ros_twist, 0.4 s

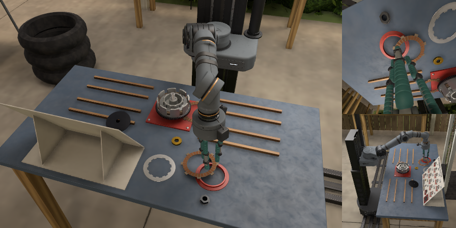R 696 94 70, 7 9 -99, 40 -92 -6, 40. Base. Camera 1309 147 893, -68 -21 -70, -27 96 -2

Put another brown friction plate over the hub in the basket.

twist: {linear: {x: 0.022, y: 0.018, z: -0.028}, angular: {x: 0.01, y: -0.02, z: 0.06}}
gripper: {position: 0.040}
cmd_vel: {linear: {x: 0.000, y: 0.000}, angular: {z: 0.000}}
